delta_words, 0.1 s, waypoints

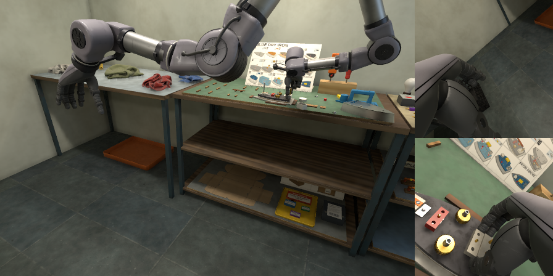R 421 309 1177, 0 100 0, 44 0 90, 40, tips 14 20 124, 23 74 125, 5 74 125, -12 43 55, -28 41 51. L -355 216 664, 0 100 0, 85 0 -53, 96, tips 15 12 123, 26 -105 124, 5 -106 125, -16 -106 122, -40 -102 103. Base. Camera 1141, 0 43 90, 100 -1 0

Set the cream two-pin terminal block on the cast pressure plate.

R up 15 tipaway 0 open 3t500499500i500501500m500501500r500499502l500499502 L right 1 B500500500
